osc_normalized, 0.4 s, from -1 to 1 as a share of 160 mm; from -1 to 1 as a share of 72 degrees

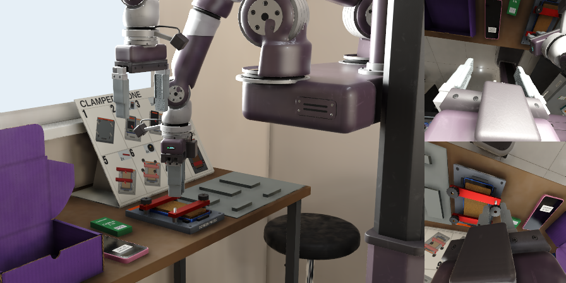R 368 114 90, 0 0 -100, -50 86 0, 24. L 310 270 303, 0 0 -100, 0 -100 0, 94. Base. Camera -544 1087 497, 62 -75 -22, -77 -64 0

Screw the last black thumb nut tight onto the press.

[0.013, 0.019, -0.121, 0.000, 0.000, 0.000, 0.69, 0.000, 0.000, 0.000, 0.000, 0.000, 0.000, -1.00, 0.000, 0.000, 0.000]
